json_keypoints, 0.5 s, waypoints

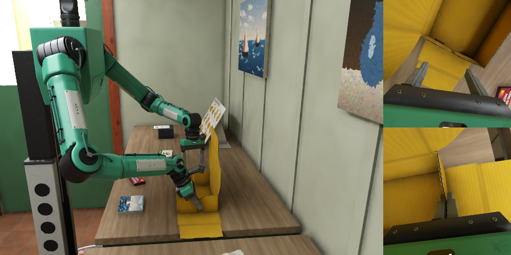R 559 -277 33, 49 -1 -87, -2 -100 0, 2. L 560 -5 107, 1 -12 -99, -96 -27 2, 80. Base. Camera 434 -1350 668, 9 96 -27, 100 -9 -1
{"right": {"points": [499.9, -276.2, 137.7, 559.4, -266.0, 33.3, 558.9, -288.4, 33.3]}, "left": {"points": [558.6, 8.8, 226.1, 511.6, -18.5, 108.0, 608.1, 8.2, 105.9]}, "base": [0.0, 0.0, 0.000]}

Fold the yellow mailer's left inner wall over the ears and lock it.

{"right": {"points": [499.9, -276.4, 137.3, 559.3, -267.3, 33.0, 559.0, -287.3, 33.0]}, "left": {"points": [555.5, 72.6, 220.1, 520.4, 15.2, 108.8, 602.5, 71.7, 98.9]}}
